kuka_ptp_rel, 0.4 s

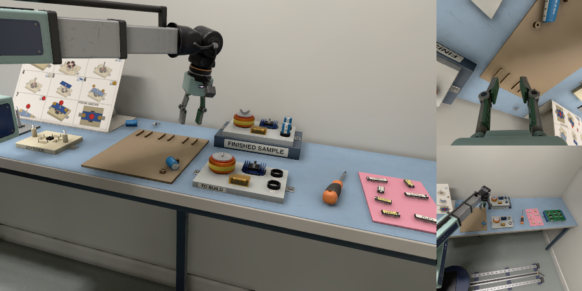R joints -53 89 115 115 9 -94 -79, 426 556 102, -18 3 -98, -74 -67 11, 42. Torso joints 700. Base. Camera 734 -294 388, -23 90 -38, 96 27 6

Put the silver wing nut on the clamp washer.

PTP_REL {A1 -7.12, A2 -0.39, A3 11.2, A4 11.2, A5 3.40, A6 0.92, A7 -6.21}
